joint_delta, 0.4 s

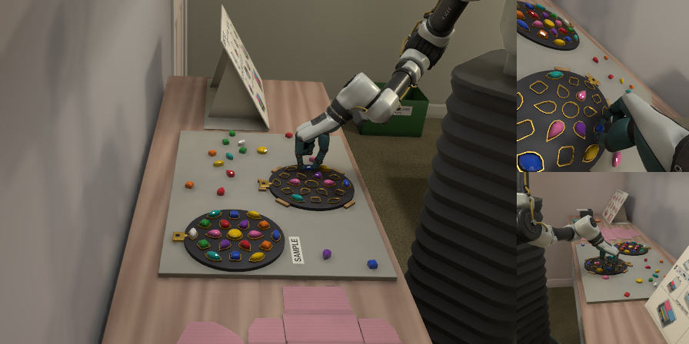R joints -35 27 116 -12 -60 68, 257 -396 836, 1 0 -100, 73 -68 0, 6, tips 15 32 125, 15 63 126, 7 44 68, -10 41 61, -21 40 55. Torso joints 452. Base. Camera 1304 328 1510, -67 -57 -49, -67 74 6

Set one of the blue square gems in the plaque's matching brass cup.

R500499499500501499508t500495499i499507499m500499504r500499504l500499503 B500500500
